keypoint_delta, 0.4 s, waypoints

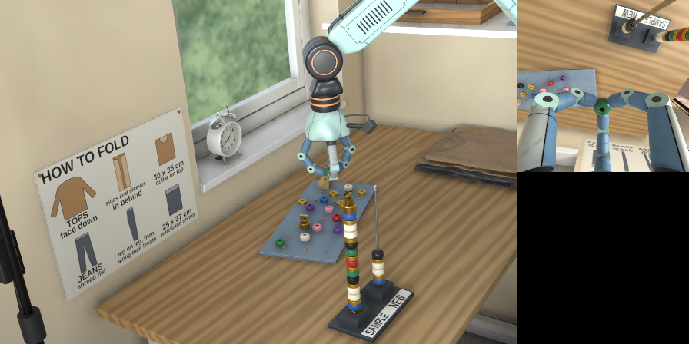R 90 580 1276, 0 100 0, -81 0 -58, 18, tips 0 -18 132, 14 8 132, -15 9 132. Base. Camera 817, -4 40 92, 99 10 0

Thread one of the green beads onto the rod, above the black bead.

R550452430487500496520500503t500502499i495498497m505497497 B500500500
